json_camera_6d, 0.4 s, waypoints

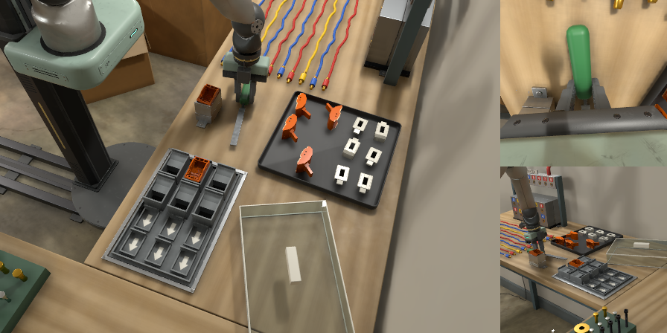R -13 -184 1107, -4 67 74, 99 15 -8, 25. Base. Camera 814, 2 -57 -82
{"arm": {"position": [-0.013, -0.184, 1.107], "rotation": [0.166, -0.727, 0.666, 0.985, 0.150, -0.083], "gripper": 0.025}, "base": [0.000, 0.000, 0.000]}

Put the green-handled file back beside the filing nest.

{"arm": {"position": [-0.014, -0.184, 1.107], "rotation": [0.168, -0.727, 0.666, 0.985, 0.151, -0.084], "gripper": 0.038}, "base": [0.000, 0.000, 0.000]}
